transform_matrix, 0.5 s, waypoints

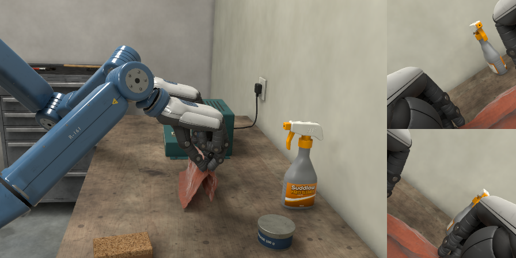R 825 -10 122, 26 11 -96, 93 26 28, 0, tips 21 55 177, 34 71 179, 9 73 177, -14 61 80, -31 59 72. L 791 172 124, 30 -1 -95, -95 -12 -30, 0, tips 21 -53 177, 34 -73 179, 9 -75 179, -14 -61 80, -31 -59 72. Camera 762 -856 469, 3 95 -30, 100 -2 4
right matrix: -0.278 0.926 0.255 0.825 0.960 0.258 0.110 -0.010 0.036 0.276 -0.961 0.122; gripper: 0.000; thumb: 0.021 0.055 0.177; index: 0.034 0.071 0.179; middle: 0.009 0.073 0.177; ring: -0.014 0.061 0.080; little: -0.031 0.059 0.072
left matrix: 0.108 -0.947 0.302 0.791 -0.993 -0.116 -0.006 0.172 0.040 -0.299 -0.953 0.124; gripper: 0.000; thumb: 0.021 -0.053 0.177; index: 0.034 -0.073 0.179; middle: 0.009 -0.075 0.179; ring: -0.014 -0.061 0.080; little: -0.031 -0.059 0.072

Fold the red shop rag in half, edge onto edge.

right matrix: -0.279 0.835 0.474 0.800 0.960 0.234 0.154 -0.016 0.018 0.498 -0.867 0.117; thumb: 0.023 0.072 0.171; index: 0.031 0.062 0.175; middle: 0.008 0.067 0.174; ring: -0.014 0.062 0.079; little: -0.030 0.059 0.073
left matrix: 0.104 -0.852 0.513 0.765 -0.994 -0.103 0.031 0.168 0.027 -0.513 -0.858 0.119; thumb: 0.023 -0.073 0.171; index: 0.031 -0.063 0.175; middle: 0.008 -0.066 0.174; ring: -0.014 -0.062 0.079; little: -0.030 -0.059 0.073
